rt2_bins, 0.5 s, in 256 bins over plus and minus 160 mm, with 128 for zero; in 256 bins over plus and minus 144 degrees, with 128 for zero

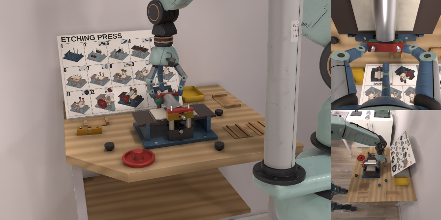R 525 236 108, 0 0 -100, 53 85 0, 66, tips 0 -51 146, 40 26 146, -22 13 143. Base. Camera -558 561 482, 89 -27 -36, -30 -95 -2

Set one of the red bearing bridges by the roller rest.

0 120 111 152 128 128 128 165 128 128 128 129 127 128 128 128 128 128 128 128
